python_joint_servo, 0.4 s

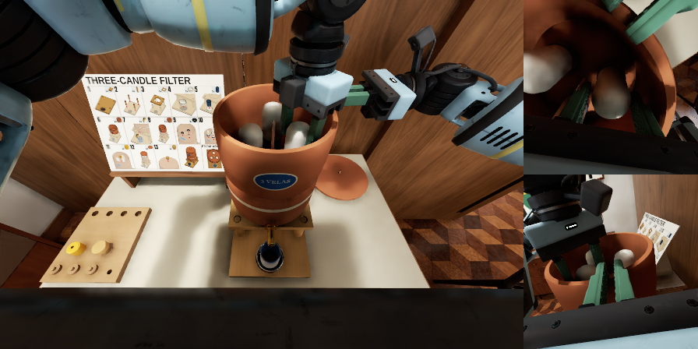R joints 108 57 -81 97 -10 52 -81, 510 -136 387, -2 100 -5, 100 2 0, 12. L joints 140 0 -95 78 116 -91 25, 450 -70 340, 0 0 -100, -79 -61 0, 55. Torso joints 432. Base. Head 0 51. Camera 176 0 557, 63 0 -78, 0 -100 0
right.servo_j([1.892, 0.998, -1.406, 1.695, -0.178, 0.913, -1.417])
right.gripper.move(0.012)
left.servo_j([2.436, 0.002, -1.651, 1.364, 2.025, -1.594, 0.431])
left.gripper.move(0.055)
torso.move(0.432)
base.move(0.000, 0.000, 0.000)
head.move(0.001, 0.888)

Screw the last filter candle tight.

right.servo_j([1.894, 0.996, -1.412, 1.693, -0.186, 0.915, -1.412])
left.servo_j([2.513, -0.009, -1.752, 1.361, 2.126, -1.522, 1.276])
